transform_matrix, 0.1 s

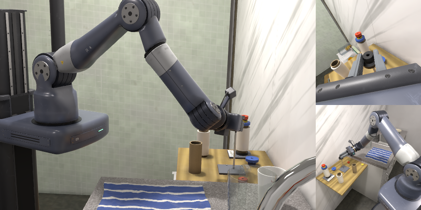R 612 217 162, 11 95 -30, 99 -12 0, 27. Base. Camera 942 -938 476, -46 86 -21, 88 47 1
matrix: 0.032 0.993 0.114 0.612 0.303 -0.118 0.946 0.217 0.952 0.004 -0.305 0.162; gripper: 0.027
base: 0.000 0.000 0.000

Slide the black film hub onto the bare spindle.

matrix: 0.031 0.994 0.105 0.613 0.304 -0.109 0.947 0.217 0.952 0.003 -0.305 0.157; gripper: 0.018
